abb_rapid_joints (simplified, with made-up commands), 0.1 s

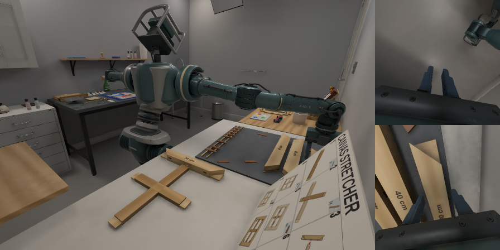R joints 100 109 -105 51 91 -83 -58, 111 -793 44, 0 -1 -100, 0 -100 1, 59. L joints 105 90 -111 126 86 -85 -33, 325 379 65, 0 0 -100, -94 -35 0, 20. Torso joints 310. Base. Camera -699 -728 422, 76 55 -35, 59 -81 0
T_ROB_R: MoveAbsJ [99.7,108.9,-105.2,50.7,91.0,-83.0,-58.1], v10, fine, tool0;
T_ROB_R: g_MoveTo 59.1;
T_ROB_L: MoveAbsJ [104.6,89.6,-111.2,125.6,86.3,-84.6,-33.4], v10, fine, tool0;
T_ROB_L: g_MoveTo 20.4;
Set_torso [310.3];
Set_base [0.0,0.0,0.0];

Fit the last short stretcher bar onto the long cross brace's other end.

T_ROB_R: MoveAbsJ [100.6,108.3,-108.8,49.8,92.7,-81.0,-58.2], v150, fine, tool0;
